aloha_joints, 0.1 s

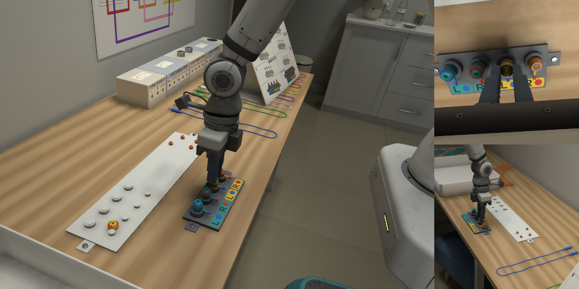R joints -8 35 121 0 24 13, 502 59 51, 0 0 -100, -9 -100 0, 15. Torso joints 439. Base. Camera 375 597 464, 20 -83 -52, -95 -29 10
[-0.133, 0.609, 2.108, -0.005, 0.427, 0.232, 0.14, 0.439, 0.000, 0.000, 0.000]

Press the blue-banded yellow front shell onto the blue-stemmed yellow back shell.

[-0.133, 0.609, 2.107, -0.005, 0.427, 0.232, 0.16, 0.439, 0.000, 0.000, 0.000]
